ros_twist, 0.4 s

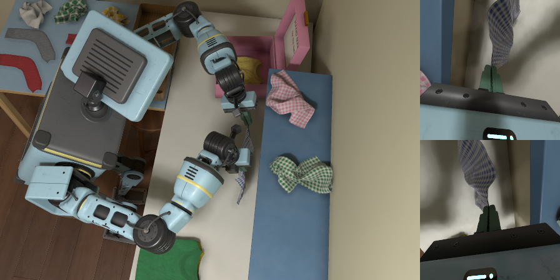R 600 -73 1052, 37 11 -92, 93 0 38, 2. L 599 100 1055, 37 -20 -91, -92 1 -38, 1. Base. Camera 578 -639 2399, -7 43 -90, 99 13 -1

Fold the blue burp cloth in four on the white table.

right_twist: {linear: {x: 0.000, y: 0.000, z: 0.000}, angular: {x: 0.00, y: 0.00, z: 0.00}}
right_gripper: {position: 0.001}
left_twist: {linear: {x: 0.000, y: 0.000, z: 0.000}, angular: {x: 0.00, y: 0.00, z: 0.00}}
left_gripper: {position: 0.000}
cmd_vel: {linear: {x: 0.000, y: 0.000}, angular: {z: 0.000}}
